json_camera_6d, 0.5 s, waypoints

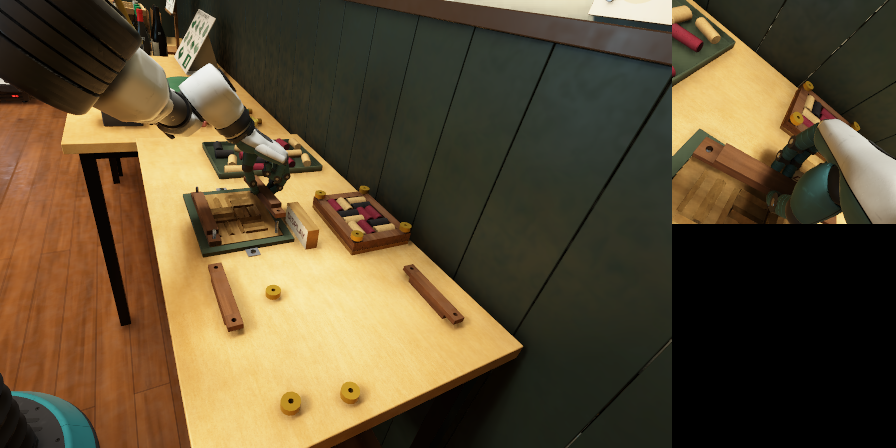R -150 -77 757, -14 84 53, 88 -14 46, 17, tips 15 28 124, 24 60 126, 7 61 125, -10 43 56, -22 41 51. Base. Camera 430, 15 -83 -53
{"arm": {"position": [-0.150, -0.077, 0.757], "rotation": [-0.460, -0.531, 0.712, 0.877, -0.143, 0.460], "gripper": 0.017, "thumb": [0.015, 0.028, 0.124], "index": [0.024, 0.060, 0.126], "middle": [0.007, 0.061, 0.125], "ring": [-0.010, 0.043, 0.056], "little": [-0.022, 0.041, 0.051]}, "base": [0.000, 0.000, 0.000]}

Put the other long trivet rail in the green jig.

{"arm": {"position": [-0.150, -0.071, 0.763], "rotation": [-0.419, -0.595, 0.686, 0.896, -0.145, 0.421], "gripper": 0.003, "thumb": [0.017, 0.040, 0.121], "index": [0.023, 0.053, 0.123], "middle": [0.006, 0.057, 0.124], "ring": [-0.010, 0.043, 0.055], "little": [-0.022, 0.041, 0.051]}, "base": [0.000, 0.000, 0.000]}
